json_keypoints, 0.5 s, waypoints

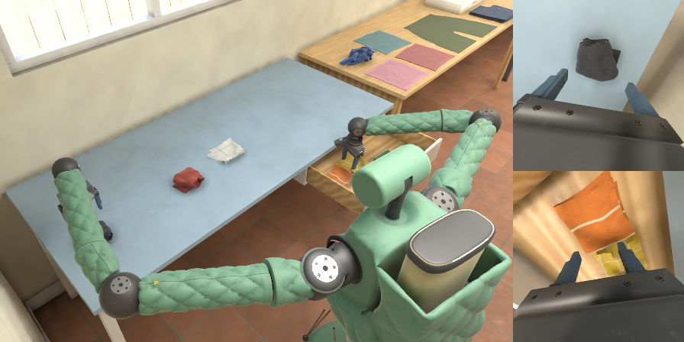R 629 -400 756, 5 2 -100, 100 -6 5, 67. L 755 762 941, 0 0 -100, -20 98 -1, 105. Base. Camera -438 757 2031, 64 -39 -66, -52 -85 -1
{"right": {"points": [623.3, -403.3, 876.1, 585.9, -397.8, 754.2, 672.4, -403.0, 758.4]}, "left": {"points": [755.0, 762.2, 1060.8, 742.8, 822.9, 940.4, 768.1, 700.3, 941.1]}, "base": [0.0, 0.0, 0.000]}

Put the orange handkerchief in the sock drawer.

{"right": {"points": [641.3, -393.6, 876.2, 597.0, -402.3, 756.3, 685.0, -384.5, 756.2]}, "left": {"points": [755.1, 762.2, 1060.5, 742.9, 823.0, 940.2, 768.1, 700.4, 940.9]}}
